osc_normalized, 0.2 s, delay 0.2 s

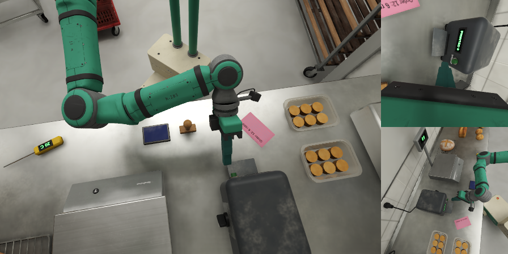R 238 673 1004, 46 46 -76, 54 54 65, 0. Camera 396 645 1617, -28 -20 -94, -58 81 0

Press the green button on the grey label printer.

[0.046, 0.057, 0.000, 0.014, -0.003, 0.007, 1.00]
